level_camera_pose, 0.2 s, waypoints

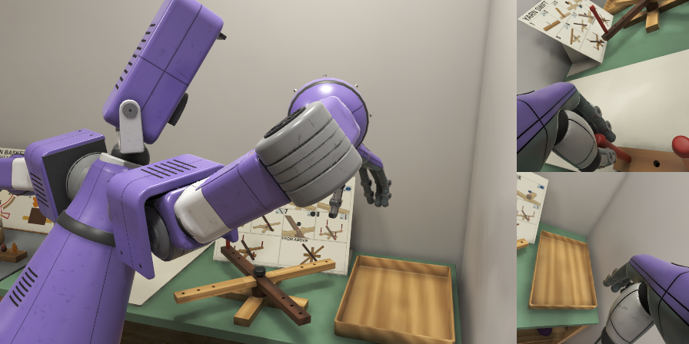R 182 318 935, 0 100 0, 76 0 65, 96, tips 15 -12 123, 21 106 124, 4 106 125, -13 107 122. L -486 599 1473, 0 100 0, -97 0 -24, 6, tips 15 -32 125, 24 -53 125, 6 -53 126, -10 -40 66. Base. Camera 699, 0 26 97, 100 0 0
R546580484500600500576500565096t500500500i500500500m500500500r500500500 L378650618500600500403500476006t500500500i500500500m500500500r500500500 B500500500

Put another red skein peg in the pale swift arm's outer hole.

R545580484 L378650618500600500403500476000t501490497i499502499m500503498r500500497
